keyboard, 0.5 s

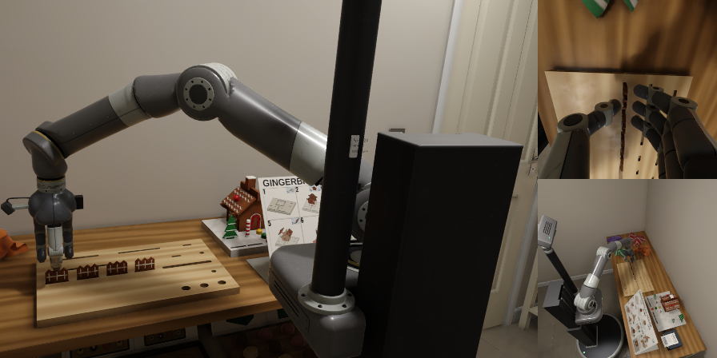R -474 505 1011, -4 100 9, -44 -9 89, 18, tips 0 -23 176, 30 18 178, 0 18 178, -30 18 178. Base. Camera 594, 2 26 96, 100 -7 0

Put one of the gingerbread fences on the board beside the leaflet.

> a1 f27 x1
